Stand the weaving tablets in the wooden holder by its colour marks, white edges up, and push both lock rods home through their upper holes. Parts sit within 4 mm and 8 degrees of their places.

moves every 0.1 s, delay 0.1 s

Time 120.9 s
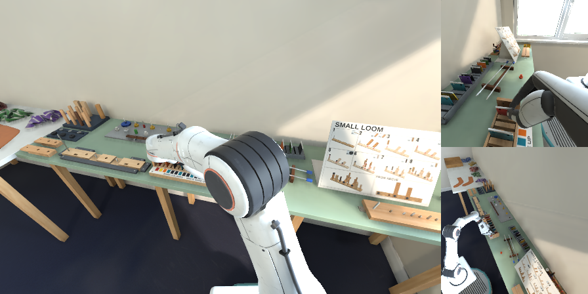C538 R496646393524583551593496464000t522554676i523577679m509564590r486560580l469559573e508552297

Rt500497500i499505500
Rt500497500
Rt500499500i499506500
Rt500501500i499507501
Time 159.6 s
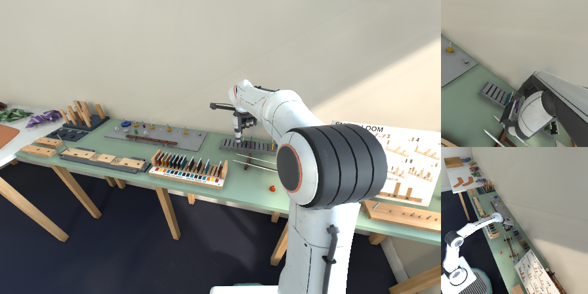C538 R517626428503600502523498597035t522526676i521603678m509563595r486559584l469558576e531544293

R452499482499500499500
R451499482t499506499i501493499
R451498482499500500500
R452498482499501500500
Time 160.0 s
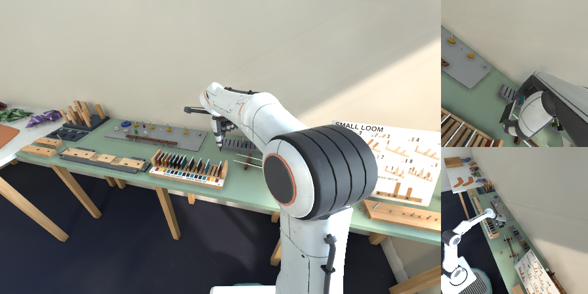C538 R495626421504600501523498597035t521526676i521603678m509563595r486559584l469558576e526544291

R452499482
R451499481499500500500
R452499482
R453499482500500500500
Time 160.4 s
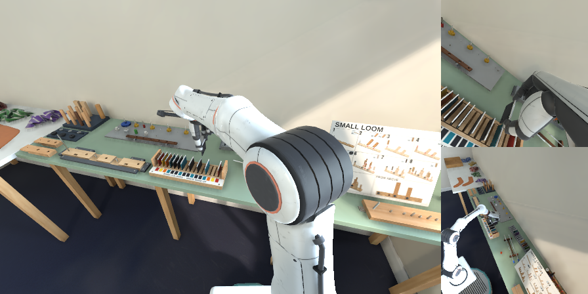C538 R473626413505600501524498597035t521526676i521603678m509563594r486559584l469558576e520545291

R461504485500501500500
R470510488
R484520493499500500500
R493528496
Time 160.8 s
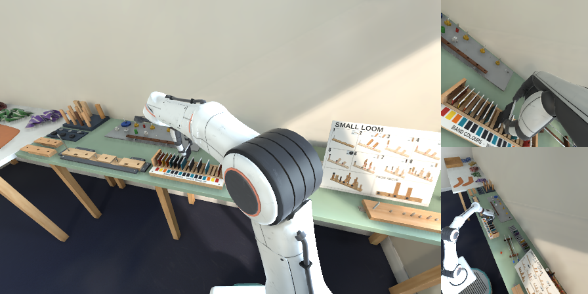C538 R460631408506600501525498597035t521526676i521603678m509563594r486559584l469558576e514548293

R499528499
R501522500
R502511499
R502503499
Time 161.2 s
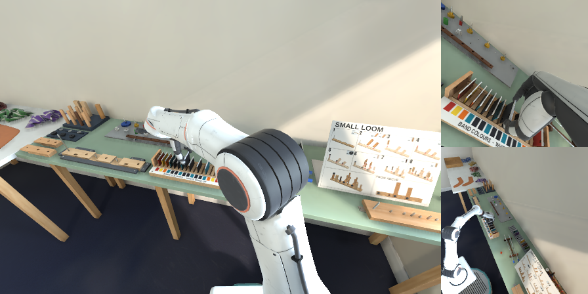C538 R459641408506600500525499597035t521526676i521603678m509563594r486559584l469558576e512549294

hold
hold
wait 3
R502498499
Rt501507500
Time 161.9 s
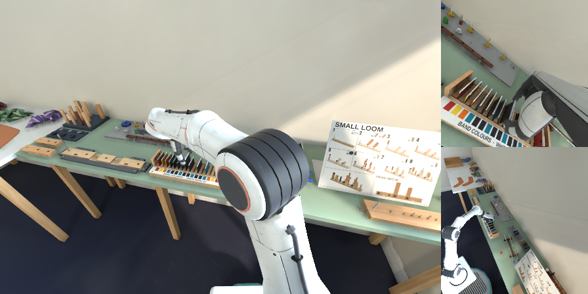C538 R459641408506600500525498597035t521526676i521603678m509563594r486559584l469558576e513549294

hold
hold
R500502500500500501500
R500505501500500502500
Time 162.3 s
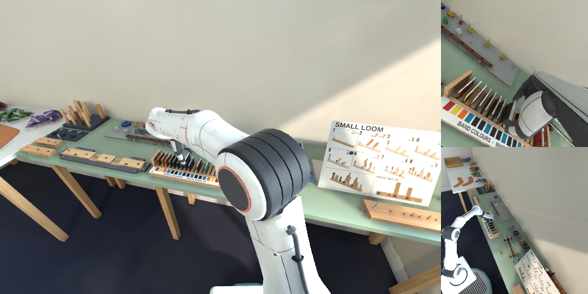C538 R459641408505600500525499597035t521526677i521603678m509563594r486559584l469558576e513549295

R500508500
R501510499
R501511499
R501509499
